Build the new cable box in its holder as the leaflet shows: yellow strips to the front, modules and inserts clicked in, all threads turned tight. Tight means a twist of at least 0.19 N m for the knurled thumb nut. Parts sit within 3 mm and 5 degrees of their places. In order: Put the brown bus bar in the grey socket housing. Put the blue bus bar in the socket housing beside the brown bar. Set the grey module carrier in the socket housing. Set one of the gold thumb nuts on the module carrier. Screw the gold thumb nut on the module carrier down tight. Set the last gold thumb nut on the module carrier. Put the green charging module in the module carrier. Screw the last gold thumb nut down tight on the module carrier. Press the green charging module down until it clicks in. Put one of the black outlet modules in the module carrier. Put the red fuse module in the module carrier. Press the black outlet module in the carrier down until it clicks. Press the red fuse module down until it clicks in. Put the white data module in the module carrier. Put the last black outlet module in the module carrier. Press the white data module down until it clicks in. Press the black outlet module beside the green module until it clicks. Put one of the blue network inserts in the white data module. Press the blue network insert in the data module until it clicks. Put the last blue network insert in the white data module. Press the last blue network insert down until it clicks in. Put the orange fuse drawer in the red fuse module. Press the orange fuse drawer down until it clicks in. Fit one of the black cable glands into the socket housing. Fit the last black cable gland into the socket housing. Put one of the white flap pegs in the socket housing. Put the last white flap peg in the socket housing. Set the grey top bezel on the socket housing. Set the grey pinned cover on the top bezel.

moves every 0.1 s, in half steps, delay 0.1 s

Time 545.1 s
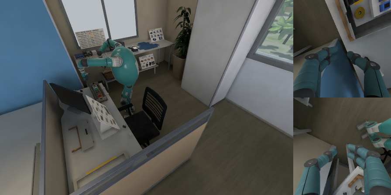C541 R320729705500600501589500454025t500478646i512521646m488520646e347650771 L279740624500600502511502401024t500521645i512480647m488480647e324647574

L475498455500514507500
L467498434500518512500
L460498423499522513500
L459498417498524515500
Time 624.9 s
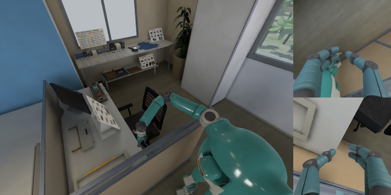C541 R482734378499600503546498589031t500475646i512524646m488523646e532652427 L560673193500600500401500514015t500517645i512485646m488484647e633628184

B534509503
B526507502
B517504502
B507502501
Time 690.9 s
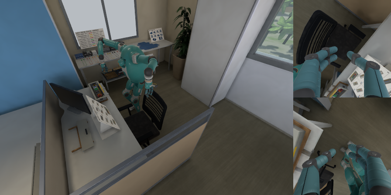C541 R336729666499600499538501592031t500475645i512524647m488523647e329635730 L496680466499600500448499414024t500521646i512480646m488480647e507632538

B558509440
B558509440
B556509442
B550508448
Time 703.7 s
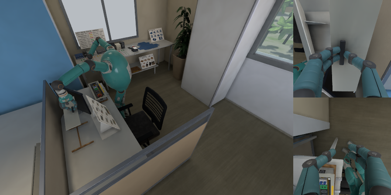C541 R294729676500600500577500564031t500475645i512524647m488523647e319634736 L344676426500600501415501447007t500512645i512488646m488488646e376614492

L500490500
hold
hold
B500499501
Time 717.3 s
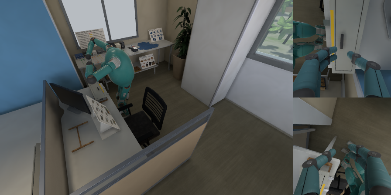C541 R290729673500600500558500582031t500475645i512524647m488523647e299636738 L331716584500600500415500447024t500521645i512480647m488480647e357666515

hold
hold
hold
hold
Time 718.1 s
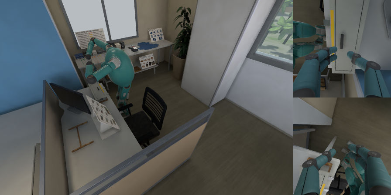C541 R290729673500600500558500582031t500475645i512524647m488523647e299636738 L331716584500600500415500447024t500521645i512480647m488480647e357666515

done
